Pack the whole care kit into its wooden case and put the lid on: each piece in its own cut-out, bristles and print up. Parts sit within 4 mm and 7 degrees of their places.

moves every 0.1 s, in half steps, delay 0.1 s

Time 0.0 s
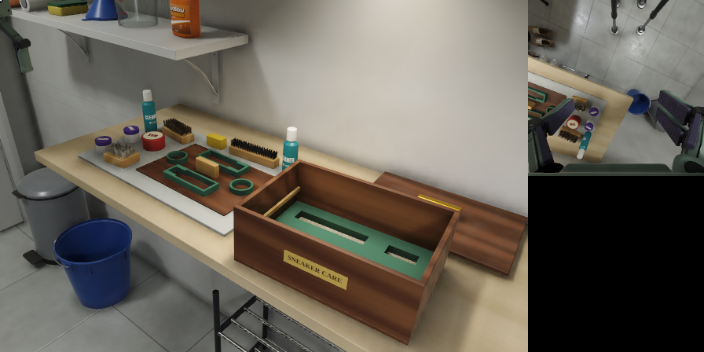C529 R377557446500600500404500527120e293528462

hold
R500502500
Re496494503
Re496486505
Re495482506
Re495482506
R500500500e496482505
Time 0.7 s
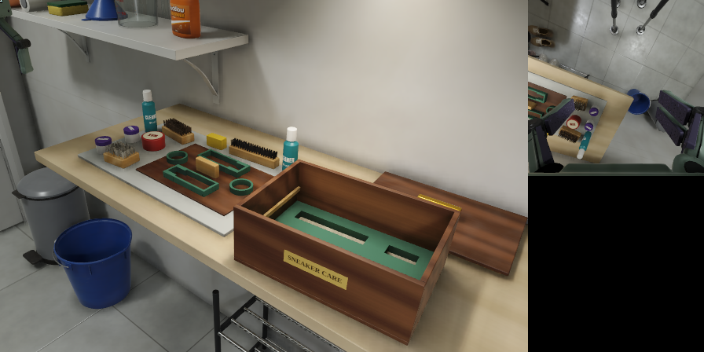C529 R377557446500600500404500527120e293525462

R500498500e496486503
Re497490501
hold
hold
hold
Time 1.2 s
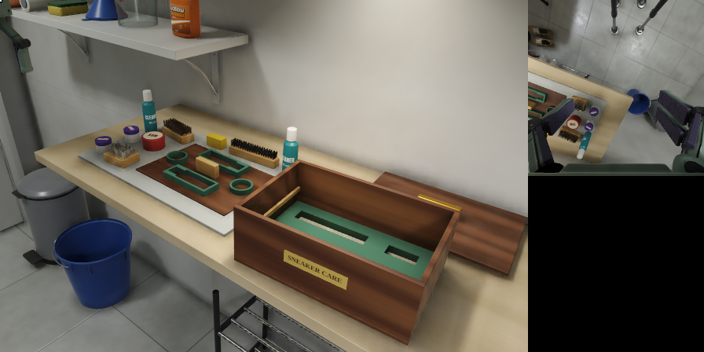C529 R377557446500600500404500527120e292522463

hold
hold
B500497498
B501493496
B501489494
B501484491
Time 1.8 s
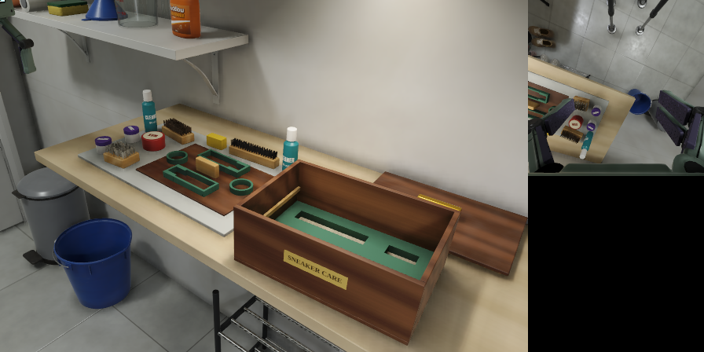C529 R379557445500600500404500527120e294522463

B501480488
B502477486
B502474484
B502470483
B503467481
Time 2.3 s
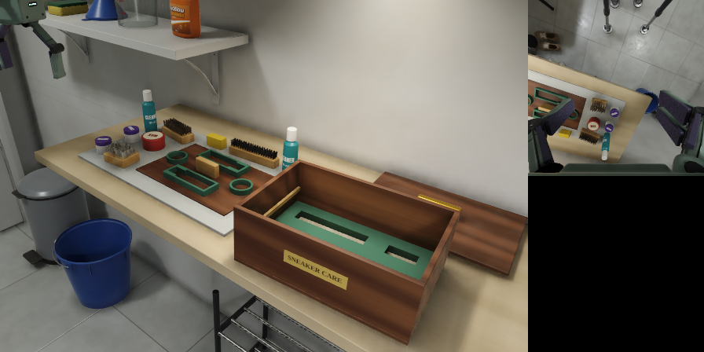C529 R397557439500600500405500532120e311522461

B503465479
B503463477
B503460477
B503458476
B502457475
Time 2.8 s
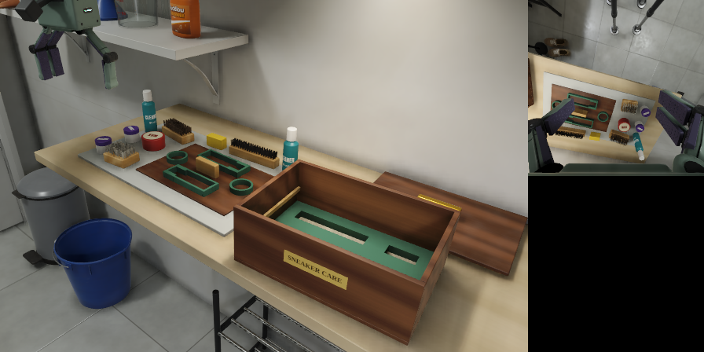C529 R425557427500600500408500540120e340522457

B502457474
B503457474
B503457474
B503457475
B503458475
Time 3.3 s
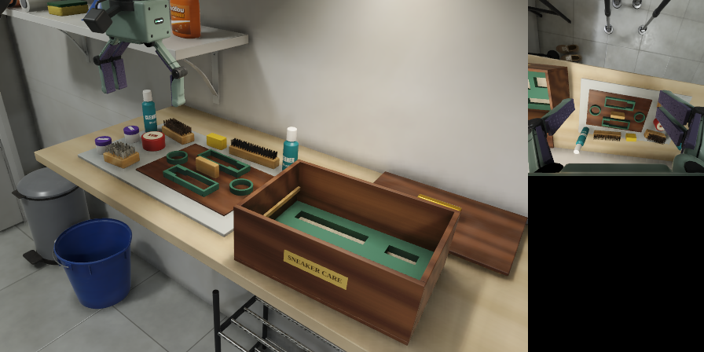C529 R457557410500600500413500549120e375522448

B503460477
B503463478
B503464478
B502466480
B502469482
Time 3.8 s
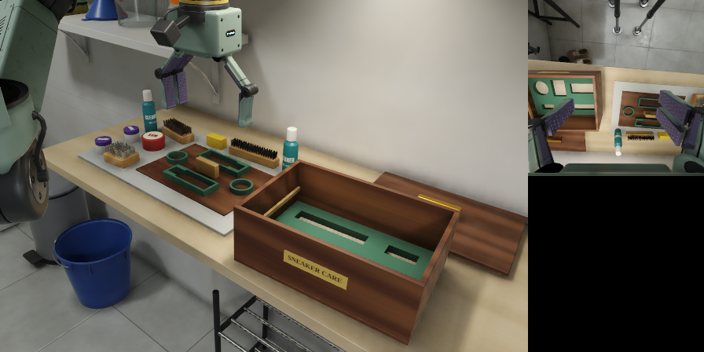C529 R483557393500600500418500557120e406522438

B502472484
B502476486
B502480488
B501484490
B501488493
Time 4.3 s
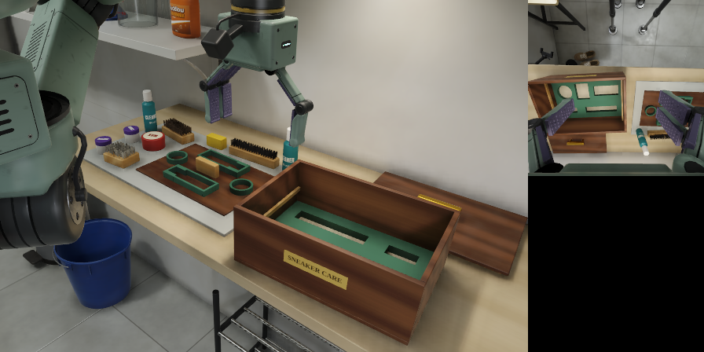C529 R499557381500600500421500561120e426522429

B501492495
hold
hold
hold
hold
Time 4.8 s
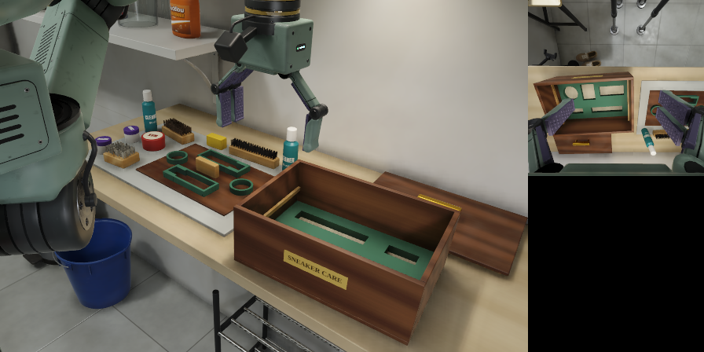C529 R502557378500600500421500562120e431522427

hold
E505500
E526502
E558505
E590508
E614510
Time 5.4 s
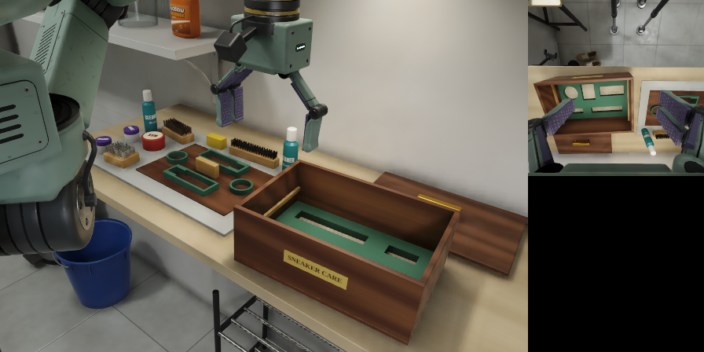C529 R502557378500600500421500562120e431522427

E622511
E611510
E584508
E549504
hold
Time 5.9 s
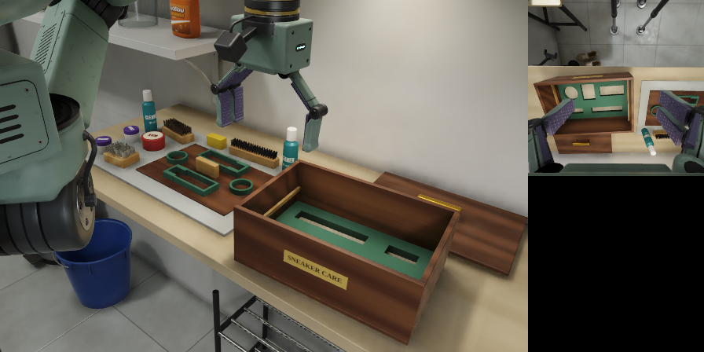C529 R502557378500600500421500562120e431522427

hold
hold
hold
hold
hold
R478502523500500500460
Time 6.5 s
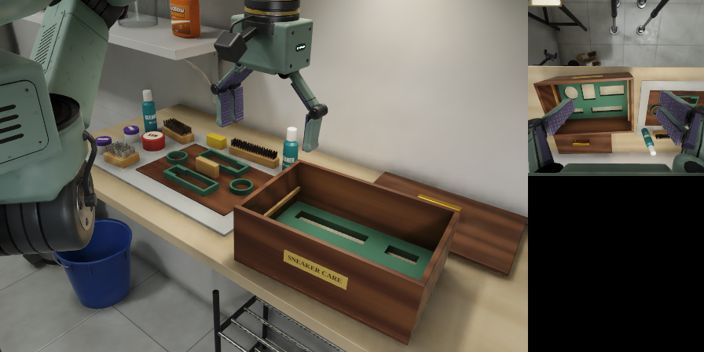C529 R502557378500600500421500562120e431522427

R456506547500498500460
R438514563500492500460
R432520571500484500460e404546499
R428524575500478500460e383524475
R426526577501474501460e374506453
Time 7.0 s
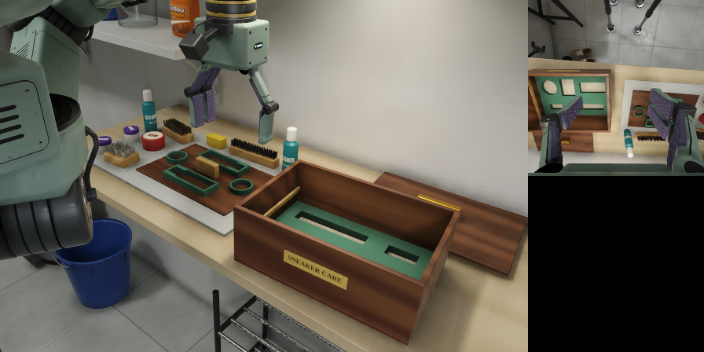C529 R488560393501600500416501555097e414532428

R428528575501472501465e387506446
R428528575501470501500e397504440
R426526577501468501500e407504436
R428526575501466501500e424510442
R429526574501464501500e433498437
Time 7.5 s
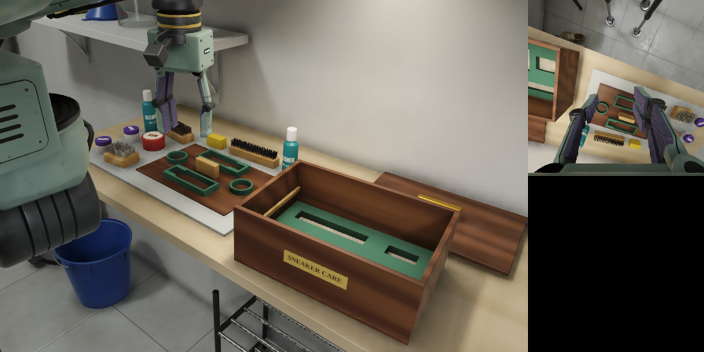C529 R468568414500600500404500529057e383534413

R426528577501462501500e443498439
R426526577501462501500e454510453
R428528578500462500500e462520465
R429528577501464501500
R428528578501464501500
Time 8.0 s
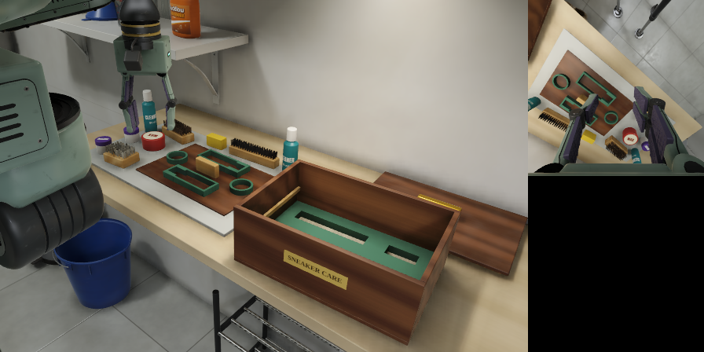C529 R447576435501600499400500494057e369537399

R429526577501466501500e483498472
R428528578501466501500e488480470
R428526578504468502500e494488481
R428526578503472500500e496508498
R429528577501476501500e497516506
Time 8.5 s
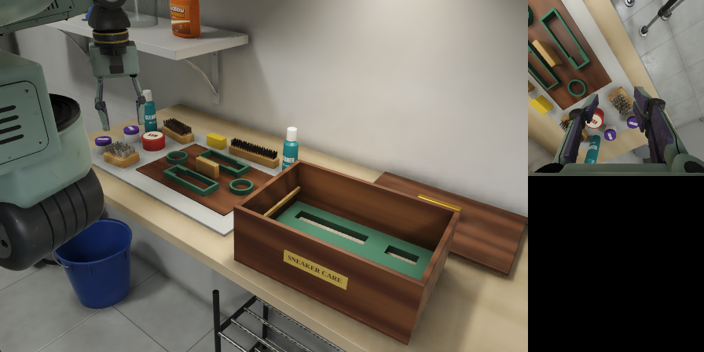C529 R427583455500600499407500464057e364538393

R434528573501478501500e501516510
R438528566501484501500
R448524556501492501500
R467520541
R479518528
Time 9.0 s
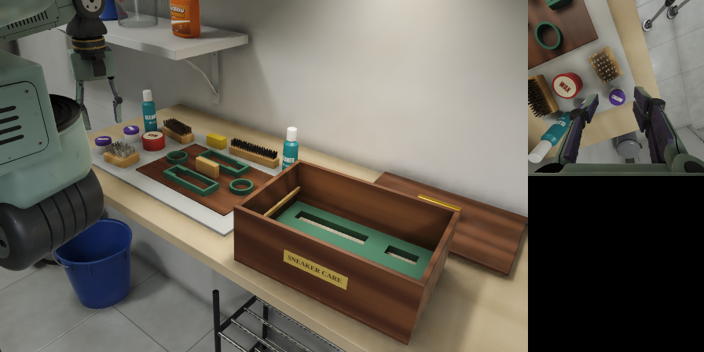C529 R410591472500600499413500451057e364543396

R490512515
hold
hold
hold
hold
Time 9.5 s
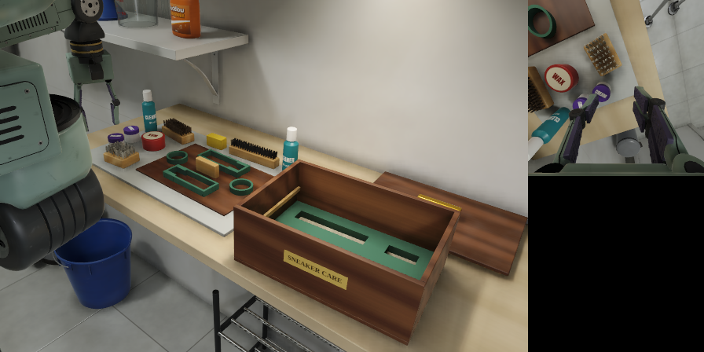C529 R408593475500600499413500451057e365545397

R506520503
R507540504
R506546503
R503540503
R501532501503500500500
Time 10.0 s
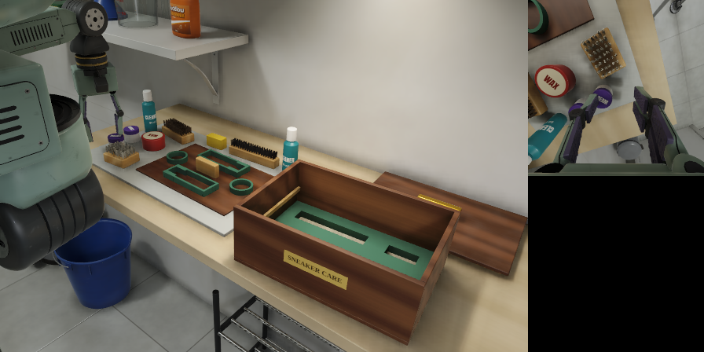C529 R409601476500600499413500451057e364548398

R500528500
R497528497
hold
hold
hold
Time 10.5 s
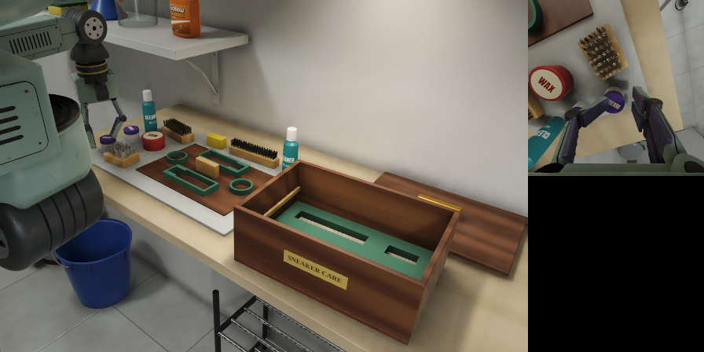C529 R409604476501600501413502451052e363550397

hold
R497500500
R497484500
R500466500
R500454500
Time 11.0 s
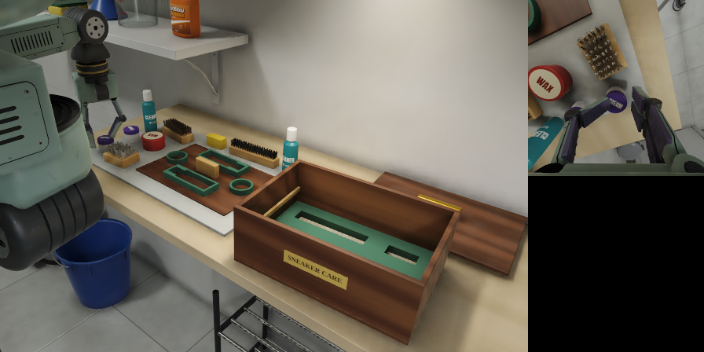C529 R409602476500600501413500451052e364550398

R500456500
R500464500
R500474500
R500488500
R500496500
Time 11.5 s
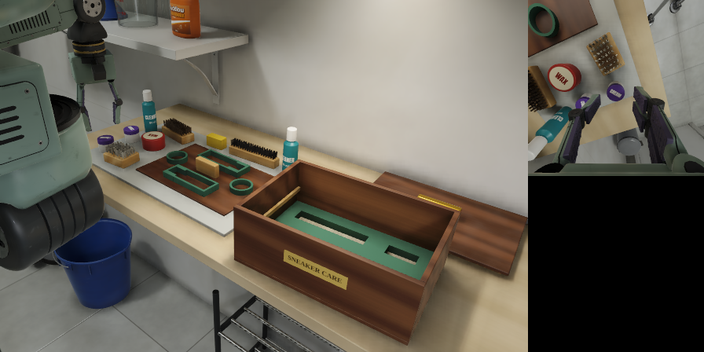C529 R409592476500600501413500451056e365545398

hold
hold
R498522504
R498544507
R498550504
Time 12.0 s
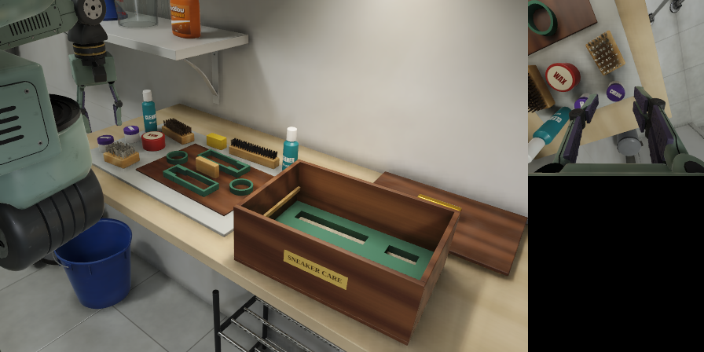C529 R409596476500600500413500451057e365545398

R499542501
R500534500
R500524500
R500512500
hold
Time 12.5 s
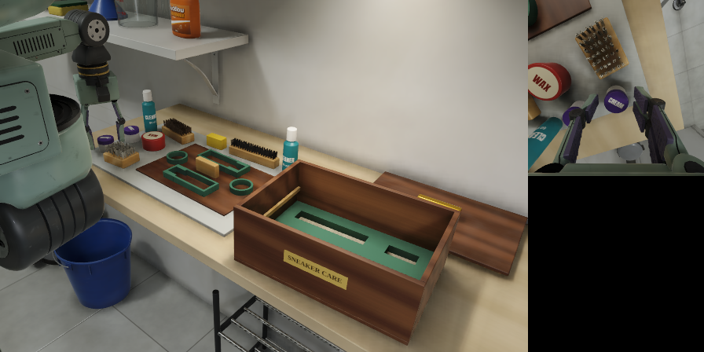C529 R409605477500600500413500451057e364550398

R500500500
hold
R500500500499500499460
R500500500499500499460
R500500500500500500460
R500500500500500500460
R500500500500500500460
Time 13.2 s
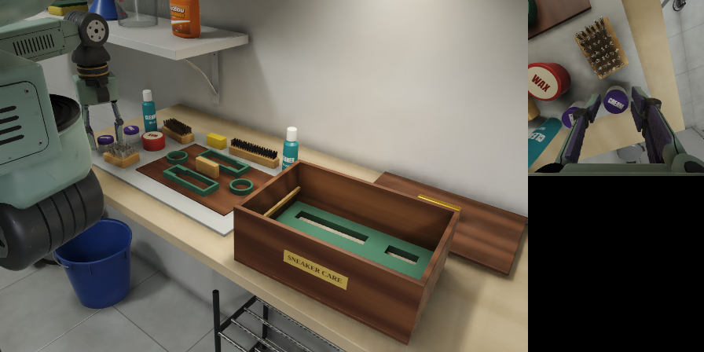C529 R409605477500600500413500451046e364551399

R500500500500500500463
hold
hold
hold
hold
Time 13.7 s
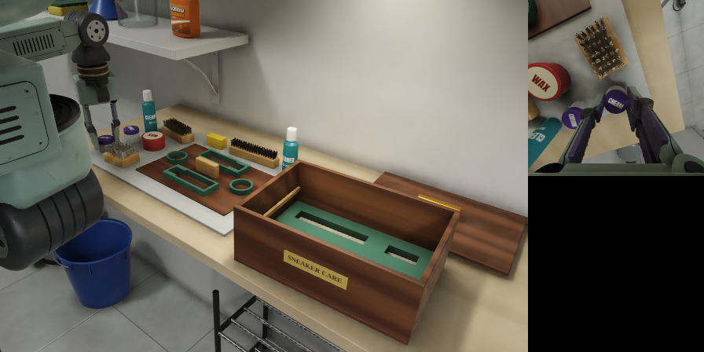C529 R409605477500600500413500451035e364551399

R500496500
R500478500
R500458500
R500454500
R500462500
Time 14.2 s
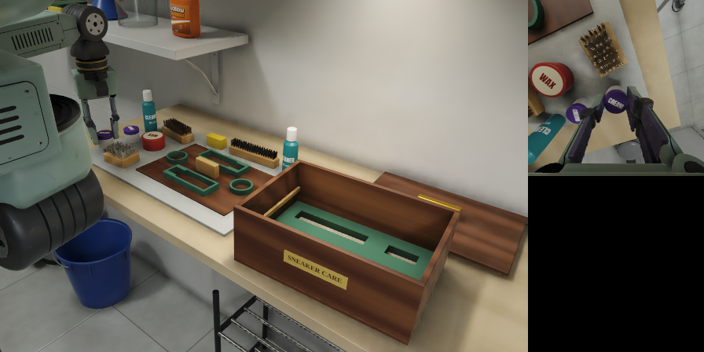C529 R409600477500600500413500451035e364549398

R500478500
hold
hold
hold
R517482492
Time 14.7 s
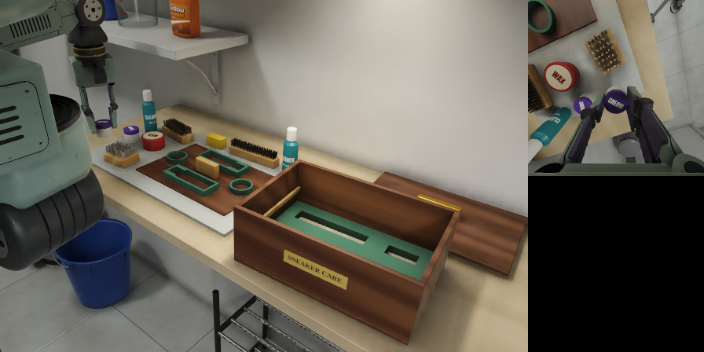C529 R409595477500600500413500451035e365546399

R539464480
R562468467499500501500
R581482458497498500500
R591494454496500498500
R591500454
